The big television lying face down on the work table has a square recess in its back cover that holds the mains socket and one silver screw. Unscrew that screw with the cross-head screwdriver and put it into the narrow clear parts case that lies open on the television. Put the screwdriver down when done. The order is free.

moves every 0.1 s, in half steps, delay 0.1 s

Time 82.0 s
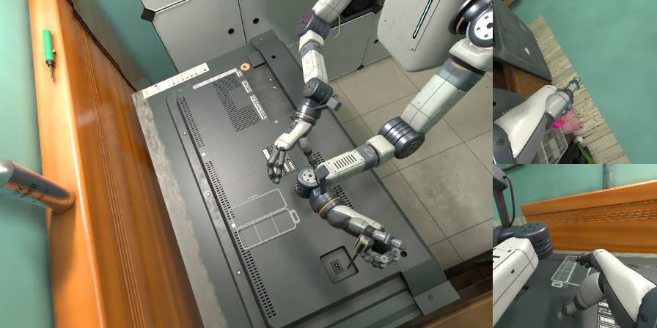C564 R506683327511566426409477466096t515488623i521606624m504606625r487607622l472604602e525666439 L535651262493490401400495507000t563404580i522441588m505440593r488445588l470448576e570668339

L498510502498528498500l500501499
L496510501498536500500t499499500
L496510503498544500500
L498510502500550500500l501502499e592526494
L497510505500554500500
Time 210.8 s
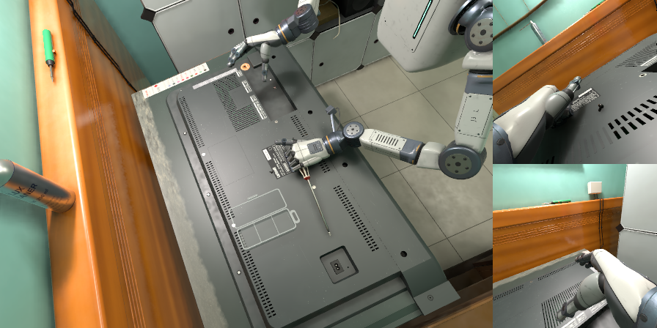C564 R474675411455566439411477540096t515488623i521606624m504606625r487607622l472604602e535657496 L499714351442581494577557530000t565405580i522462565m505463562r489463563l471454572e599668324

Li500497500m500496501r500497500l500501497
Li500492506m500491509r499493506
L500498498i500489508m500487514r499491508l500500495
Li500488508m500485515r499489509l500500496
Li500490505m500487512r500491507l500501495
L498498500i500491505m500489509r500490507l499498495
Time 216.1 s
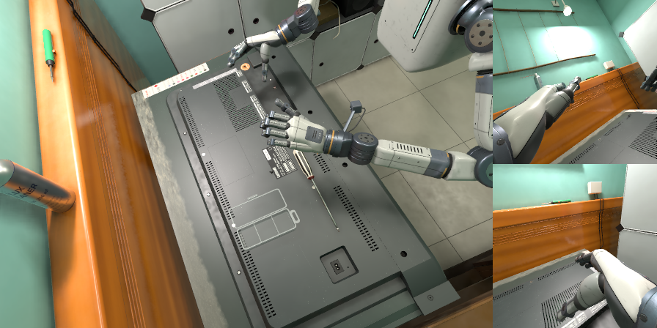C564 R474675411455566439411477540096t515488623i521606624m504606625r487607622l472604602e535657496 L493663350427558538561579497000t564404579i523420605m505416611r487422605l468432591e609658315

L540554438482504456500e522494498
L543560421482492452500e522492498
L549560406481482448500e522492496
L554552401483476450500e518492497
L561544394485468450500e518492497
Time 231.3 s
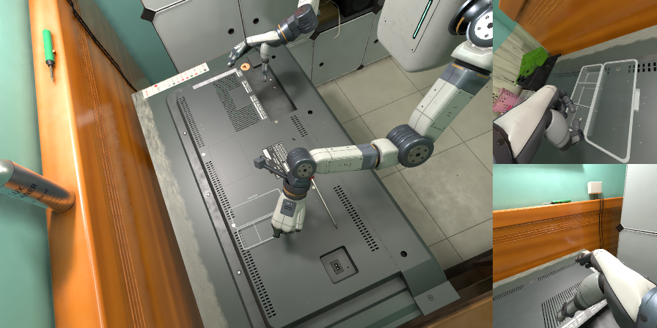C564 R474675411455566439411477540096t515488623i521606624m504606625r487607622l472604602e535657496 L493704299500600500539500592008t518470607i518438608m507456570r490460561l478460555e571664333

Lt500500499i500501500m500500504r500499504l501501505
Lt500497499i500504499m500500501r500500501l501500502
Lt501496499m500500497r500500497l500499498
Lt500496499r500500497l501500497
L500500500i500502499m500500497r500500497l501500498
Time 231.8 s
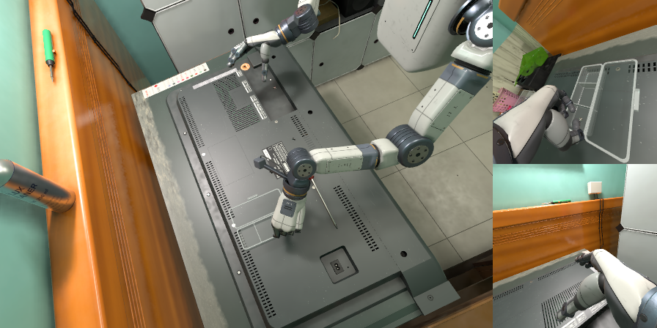C564 R474675411455566439411477540096t515488623i521606624m504606625r487607622l472604602e535657496 L493704299500600500539500592004t518468605i518441607m506457571r490460563l479461557e571664333

L500490500t500499500i500499500m500500497r500500497l500499498
L500478500i500499500r500500498l500499499
L500462498498502500500t500501501i500498501m500500499r500499500l500500501
L502450498496502503500t499505501i499495501m500500502r500500503l500500503
L510442498491506508500t499512502i498485501m500499504r500500504l500500503
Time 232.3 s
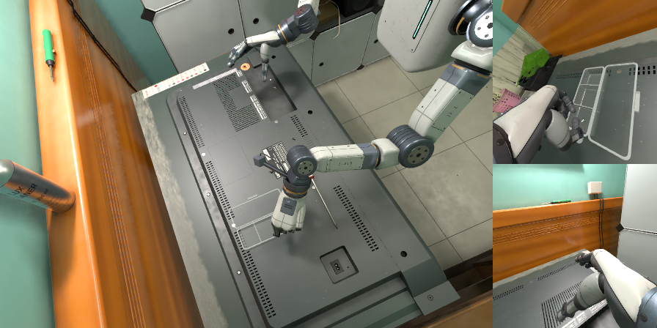C564 R473675411455566439411477540096t515488623i521606624m504606625r487607622l472604602e535657496 L494698299499600499539501592004t518467606i518440607m506457568r490459561l479460555e571664332

L520438497484512511500t500506501i499494500m500500506r500500504l500500503
L527438491478516514500t498512502i498487501r500500502
L529448489476518514500t499505501i499495501r500500502e560504469
L530464485476518514500t498512506i498486510r500500501l500501501
L531476482476518516500t500506505i499493509
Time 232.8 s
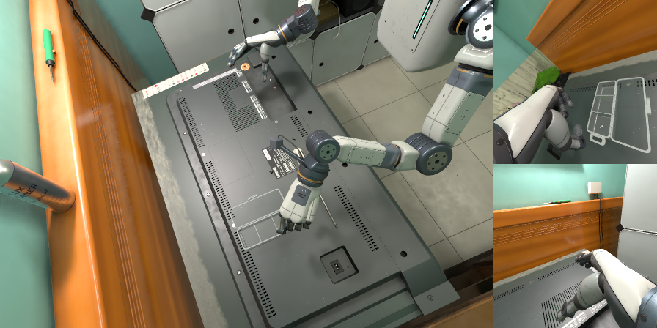C564 R473675411455566439411477540096t515488623i521606624m504606625r487607622l472604602e535657496 L500682296486597481549523584026t516481608i516424609m506457574r490460566l478460559e585665325

L531482482476518516500t499508508i499491510
L531484482474518517500t500507508i500495506
L531484482474518515500t499515510i500485506
L529484483476516514500t499511507i500495504
L524488486482514513500t502513503i501493502
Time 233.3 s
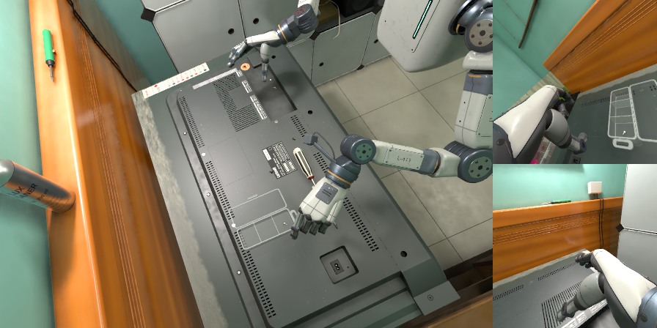C564 R474675411455566439411477540096t515488623i521606624m504606625r487607622l472604602e535657496 L508677291468587463556549567053t515499623i514404625m506457574r490460566l478461560e606664320

L517492491487510508500t502510500i501491499
L509496494492506503500t500508499
Lt499505499
hold
hold
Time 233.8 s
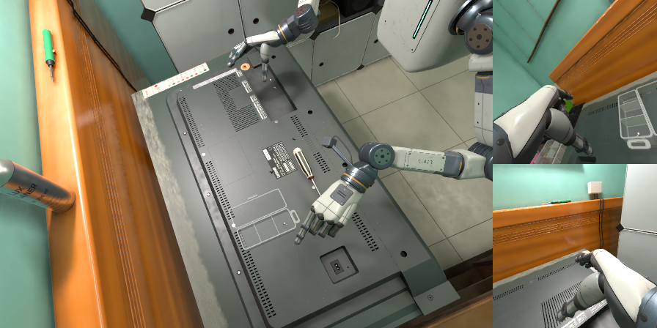C564 R474675411455566439411477540096t515488623i521606624m504606625r487607622l472604602e535657496 L511675289461582458557558558071t515511623i515395624m506457574r490460566l478461560e612662319

hold
hold
hold
hold
hold
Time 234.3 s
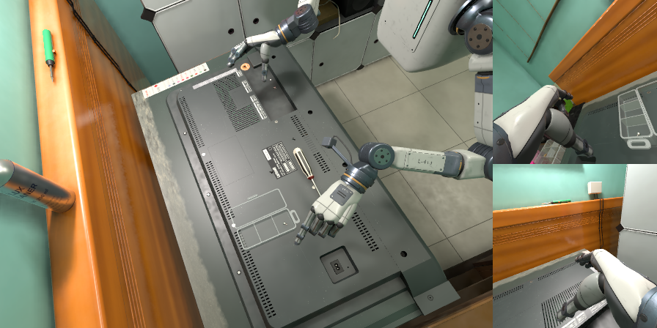C564 R474675411455566439411477540096t515488623i521606624m504606625r487607622l472604602e535657496 L511675289461582458557558558072t515512623i515395624m506457574r490460566l478461560e612662320

hold
hold
hold
hold
hold
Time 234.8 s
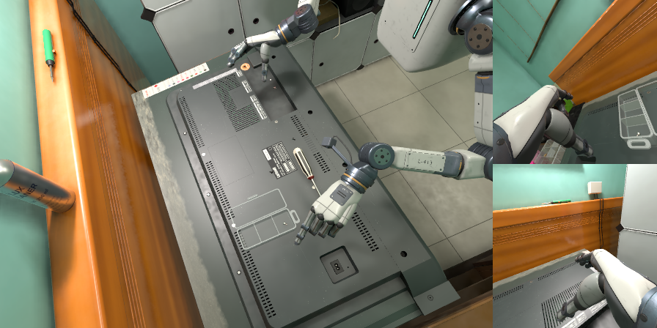C564 R474675411455566439411477540096t515488623i521606624m504606625r487607622l472604602e535657496 L511675289461582458557557558072t515512623i515395624m506457574r490460566l478461560e612662320

done
